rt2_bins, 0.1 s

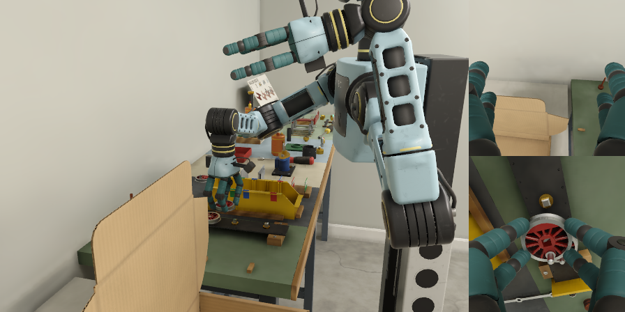R 414 71 937, 0 0 -100, 46 89 0, 33, tips 19 -24 130, 19 25 130, -19 26 130, -19 -26 130. L 338 400 1325, 95 -8 -29, -10 -99 -4, 112, tips 19 66 131, 19 -66 131, -19 -66 131, -19 66 131. Base. Camera 289 1081 1366, 9 -95 -28, -100 -9 -1

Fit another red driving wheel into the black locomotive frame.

0 123 131 126 129 126 128 215 128 128 128 128 128 128 128 128 128 128 128 128 128 128 128 128 128 128 0 128 128 128 128 128 128 128 128 128 128 128 128 128 128 128
